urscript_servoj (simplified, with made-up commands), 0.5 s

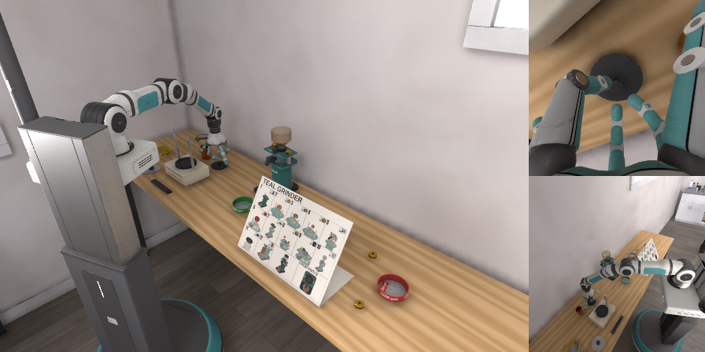R joints -1 85 44 0 51 22, 759 15 62, 0 0 -100, 93 -36 0, 34, tips 0 -25 146, 111 -36 131, 15 20 147, -15 20 146, -112 -36 130. Torso joints 877. Base. Camera -775 -946 983, 79 35 -51, 39 -92 -4
servoj([-0.0207, 1.4815, 0.7606, 0.0005, 0.8956, 0.3868])
rq_move(200)
set_thumb([0.000, -0.025, 0.146])
set_index([0.111, -0.036, 0.131])
set_middle([0.015, 0.020, 0.147])
set_ring([-0.015, 0.020, 0.146])
set_little([-0.112, -0.036, 0.130])
set_torso([0.877])
set_base([0.000, 0.000, 0.0000])

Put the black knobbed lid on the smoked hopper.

servoj([-0.0167, 1.4965, 0.7446, 0.0007, 0.8966, 0.3830])
set_index([0.113, -0.036, 0.129])
set_ring([-0.015, 0.021, 0.147])
set_little([-0.114, -0.037, 0.128])
